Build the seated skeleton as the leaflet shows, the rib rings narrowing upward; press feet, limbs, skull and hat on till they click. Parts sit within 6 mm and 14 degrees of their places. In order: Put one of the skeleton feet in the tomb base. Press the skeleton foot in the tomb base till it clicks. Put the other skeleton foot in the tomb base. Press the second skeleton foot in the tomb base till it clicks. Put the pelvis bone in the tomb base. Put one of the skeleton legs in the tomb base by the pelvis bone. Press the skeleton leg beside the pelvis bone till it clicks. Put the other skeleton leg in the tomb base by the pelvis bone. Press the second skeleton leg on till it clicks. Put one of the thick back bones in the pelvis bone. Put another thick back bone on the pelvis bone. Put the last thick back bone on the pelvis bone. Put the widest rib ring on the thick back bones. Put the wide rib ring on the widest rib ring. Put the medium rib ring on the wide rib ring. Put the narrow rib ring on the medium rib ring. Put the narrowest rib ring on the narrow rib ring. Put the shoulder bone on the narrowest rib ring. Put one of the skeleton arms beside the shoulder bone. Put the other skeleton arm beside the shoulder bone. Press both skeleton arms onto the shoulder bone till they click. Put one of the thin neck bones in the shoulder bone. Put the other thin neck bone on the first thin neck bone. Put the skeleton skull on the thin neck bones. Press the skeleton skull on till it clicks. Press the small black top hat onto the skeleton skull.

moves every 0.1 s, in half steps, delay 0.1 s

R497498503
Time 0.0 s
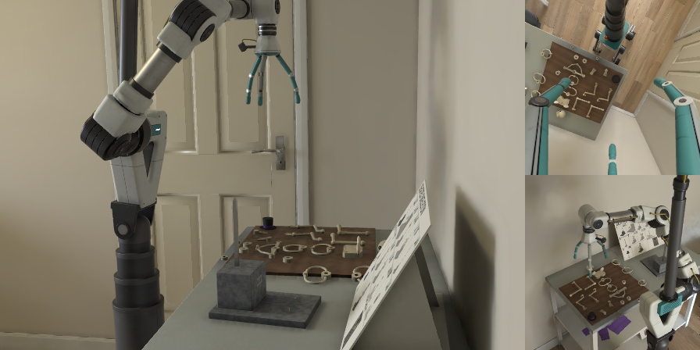C509 R504511715500600500527500596175t500404700i583548700m417548700e455455639

R498500504
R500502503
R503506503499500499500
R507512502500500497500e513512494
R510520502499498496500e519518488
R514526504500498494500e525524483
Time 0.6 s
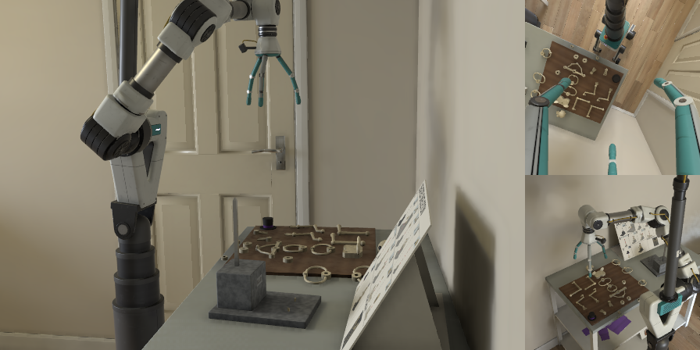C509 R505512715500600500527500596175t500404700i583548700m417548700e456456639

R517532504502498493500e529528482
R519538507503498492500e532532479
R521542508503496492500e535538477
R522546510504496489500e540544473
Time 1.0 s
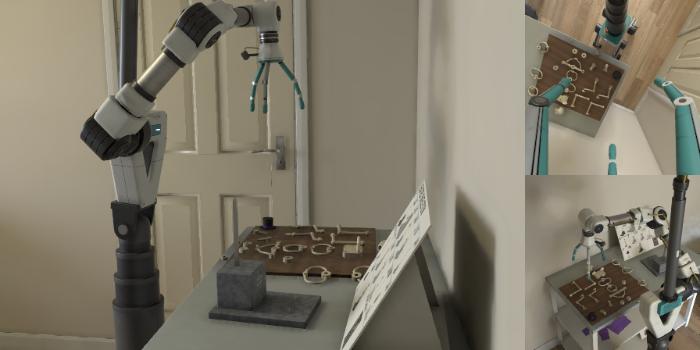C509 R508518715504600501526498597175t500404700i583548700m417548700e460460636

R522550513507494486500e543550470
R522552518509494486500e545558466
R520552522512492484500e546566465
R518550529517492483500e548574463
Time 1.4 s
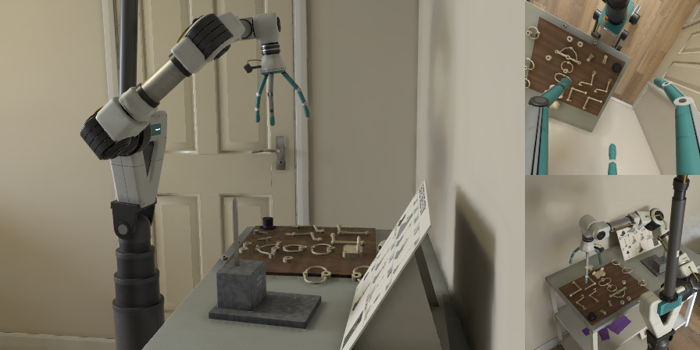C509 R513526717511599505522493597175t500404700i583548700m417548700e467468631

R516548536522492480500e546580459
R511546546528490478500e545588455
R502544562538486477500e540592449
R490536576547482477500e529582445
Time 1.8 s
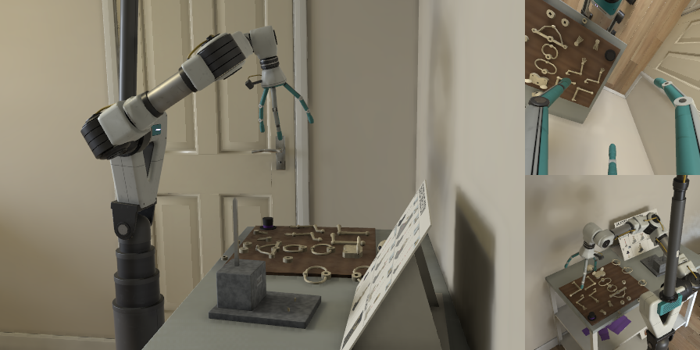C509 R517535724522596517516479596175t500404700i583548700m417548700e475481625

R475528578549480483500e513558446
R467520572546478489500e498526449
R462516560540478494500e484496455
R464512550537480499500e477480459
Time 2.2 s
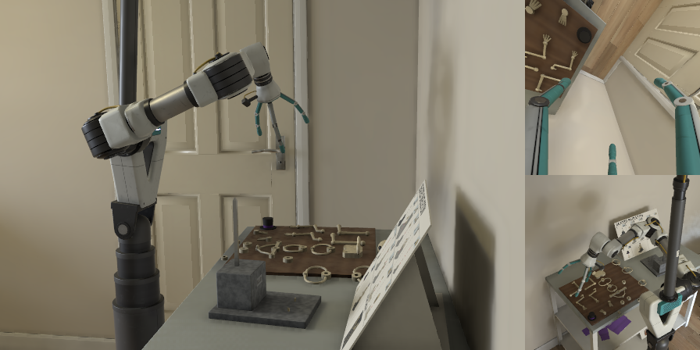C509 R514540738528585545502453588175t500404700i583548700m417548700e478492616

R468506539535482501500e469466458
R475498532537482502500e464458462
R484484525538482498500e460454463
R494462521540482488500e459456469
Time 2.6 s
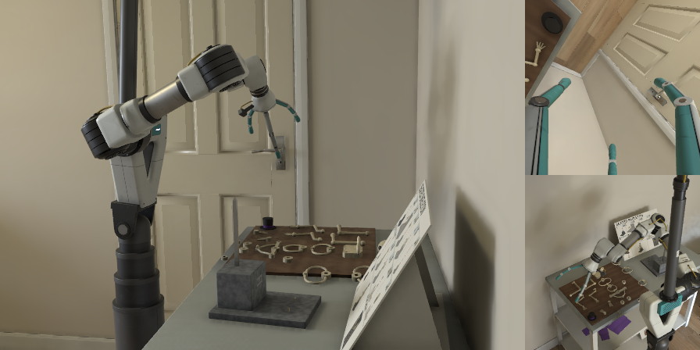C509 R509541747523573565492435576175t500404700i583548700m417548700e473486610

R504436520541476474500e458458468
R510404523543468454500e462464472
R503382527538458434500e469472480
R487378528529452421500
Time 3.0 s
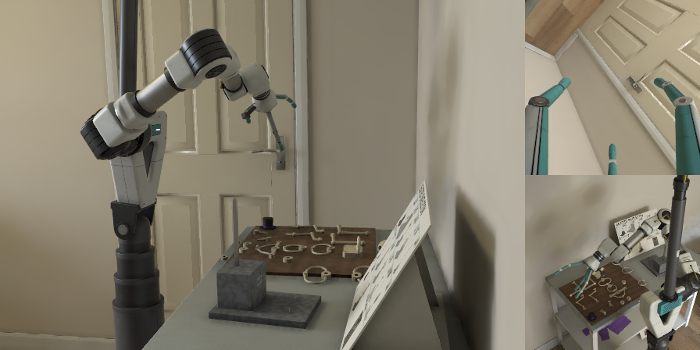C509 R509530751520552583474421556175t500404700i583548700m417548700e466478605

R469392528519448416500
R456412523511448416500e491492492
R444436518505448415500e495498491
R436462509499448418500e498502491
